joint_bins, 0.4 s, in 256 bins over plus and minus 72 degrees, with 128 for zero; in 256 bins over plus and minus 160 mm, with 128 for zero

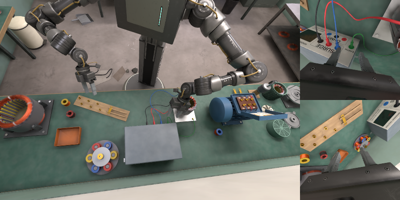R joints 62 46 -71 122 -62 -38 158, 531 -182 219, 52 34 -79, 8 90 44, 60. L joints 61 63 -87 126 -50 -45 156, 468 324 153, 51 -10 -86, -30 91 -28, 56. Torso joints 819. Base. Camera 781 205 946, -41 -6 -91, -32 94 9

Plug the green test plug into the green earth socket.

128 128 128 128 128 128 128 140 134 138 130 148 117 124 129 138 128 128 128 128
